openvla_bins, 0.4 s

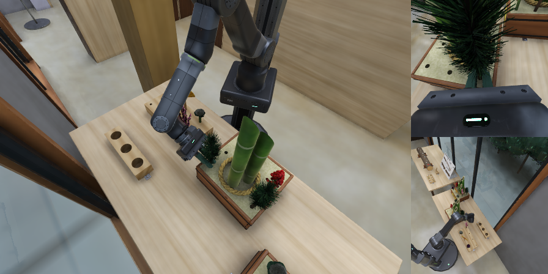R 19 94 664, 68 70 23, -54 69 -49, 11. Camera 736, 0 -58 -82

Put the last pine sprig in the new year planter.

128 128 128 128 128 128 64
